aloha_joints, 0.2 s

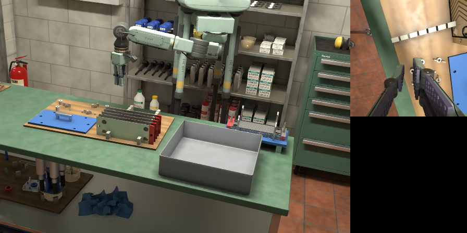R joints 20 104 84 78 77 99 -154, 517 -508 172, 0 0 -100, 81 -58 0, 15. Torso joints 603. Base. Camera 2413 -536 870, -90 15 -42, 13 99 7
[0.350, 1.823, 1.463, 1.353, 1.348, 1.725, -2.682, 0.13, 0.603, 0.000, 0.000, 0.000]

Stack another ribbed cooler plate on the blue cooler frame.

[0.352, 1.821, 1.465, 1.351, 1.349, 1.725, -2.680, 0.12, 0.603, 0.003, -0.004, 0.014]
